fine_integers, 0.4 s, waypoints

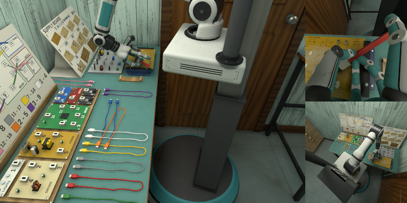R 393 -138 840, -72 -34 -60, 26 67 -69, 9, tips 0 -14 145, 89 -29 145, 7 9 145, -7 9 145, -89 -29 145. Base. Camera -31 914 1461, 24 -74 -62, -95 -32 1
39287,-13781,83952,-7077,-22316,7910,876,0,-1409,14504,8923,-2916,14466,660,946,14465,-745,878,14530,-8916,-2876,14488,0,0,0

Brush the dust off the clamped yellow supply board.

39179,-13511,84365,-7050,-22307,7890,1692,100,1789,11810,8895,-2896,14480,249,-2051,12265,-945,-525,13927,-8980,-2945,14506,3,-1,0
